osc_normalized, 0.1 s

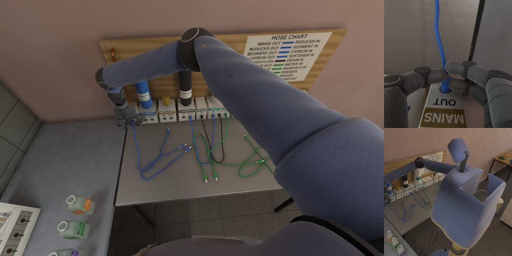R 834 235 91, 9 -1 -100, 4 100 0, 0, tips 0 -15 159, 15 4 160, -15 11 160. Base. Head -9 51. Camera 135 -12 884, 62 -10 -78, -16 -99 0

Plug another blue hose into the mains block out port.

[0.000, 0.000, 0.000, 0.000, 0.000, 0.000, 0.98, 0.000, -0.075, 0.038, 0.000, 0.081, 0.025, 0.000, 0.069, 0.025, 0.000, 0.000, 0.000, 0.000, 0.000]
